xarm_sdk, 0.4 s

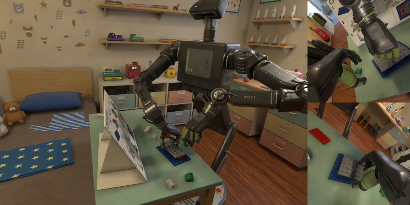R 375 76 48, 1 1 -100, -91 41 -1, 36, tips 15 13 125, 14 84 126, 6 44 75, -10 40 66, -21 39 59. L 376 194 126, -1 0 -100, -95 31 1, 48, tips 15 -15 124, 23 -78 126, 6 -78 125, -10 -40 66, -21 -39 60. Base. Camera 977 559 553, -66 -67 -35, -72 69 4
right.set_servo_cartesian([374.9, 76.5, 48.3, -179.6, 0.9, -114.0])
right.set_gripper_position(320)
right.move_thumb(15.4, 12.5, 124.6)
right.move_index(14.4, 83.7, 125.6)
right.move_middle(6.1, 43.6, 74.5)
right.move_ring(-9.8, 40.1, 65.7)
right.move_little(-21.4, 39.1, 59.3)
left.set_servo_cartesian([375.7, 193.8, 126.0, 179.6, 0.1, -107.8])
left.set_gripper_position(424)
left.move_thumb(14.9, -15.2, 124.4)
left.move_index(23.5, -78.1, 125.7)
left.move_middle(6.3, -78.1, 125.3)
left.move_ring(-10.1, -40.3, 66.1)
left.move_little(-21.0, -39.0, 59.8)
base.move(0.0, 0.0, 0.0)

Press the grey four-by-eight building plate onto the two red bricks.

right.set_servo_cartesian([374.5, 75.6, 68.1, -179.7, 0.9, -114.2])
right.set_gripper_position(310)
right.move_thumb(15.3, 12.8, 124.6)
right.move_index(14.6, 82.1, 125.6)
right.move_middle(6.1, 43.8, 74.1)
right.move_ring(-9.9, 40.4, 64.9)
right.move_little(-20.7, 39.5, 59.0)
left.set_servo_cartesian([399.0, 214.0, 118.0, 179.6, 0.4, -84.5])
left.set_gripper_position(426)
left.move_thumb(14.9, -15.0, 124.4)
left.move_index(23.5, -78.3, 125.7)
left.move_middle(6.2, -77.7, 125.2)
left.move_little(-20.7, -39.0, 59.9)
